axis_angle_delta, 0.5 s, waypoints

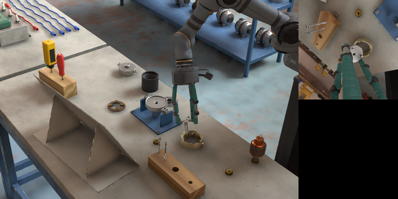R 610 -121 923, 23 47 -85, -2 -87 -49, 67. Base. Camera 1571 839 1953, -51 -64 -57, -79 61 2

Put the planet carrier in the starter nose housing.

position: -1.5 -15.7 4.3; rotation: -0.84 0.08 0.54 32.8; gripper: 6.3
